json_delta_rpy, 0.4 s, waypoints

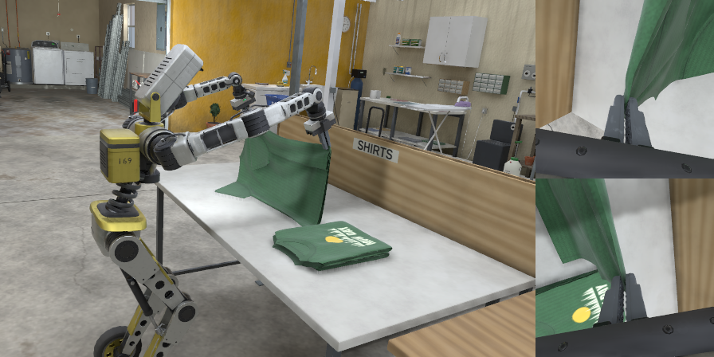R 642 -287 1124, 45 1 -89, 89 2 45, 5. L 632 332 1123, 45 0 -89, -89 -1 -45, 4. Base. Camera -441 -1682 1465, 49 83 -27, 87 -49 8

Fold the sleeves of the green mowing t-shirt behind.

{"right": {"position": {"x": 21.3, "y": 1.1, "z": -16.8}, "rotation": {"roll": 0.0, "pitch": 0.5, "yaw": 0.0}, "grip": 0.07}, "left": {"position": {"x": 21.3, "y": 0.0, "z": -16.8}, "rotation": {"roll": 0.5, "pitch": 0.7, "yaw": 0.0}, "grip": 0.06}}
